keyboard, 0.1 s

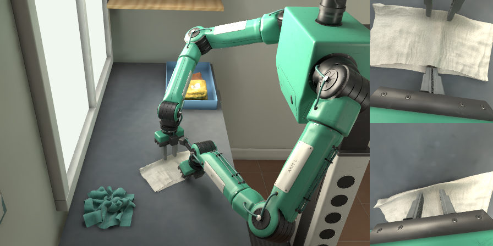R -29 971 1218, 2 100 -3, 85 0 52, 35. L 44 985 1108, -24 89 39, 85 0 53, 2. Base. Camera 1782, 2 55 83, 100 -3 0

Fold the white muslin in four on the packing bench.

R> a1 f1 L> x2
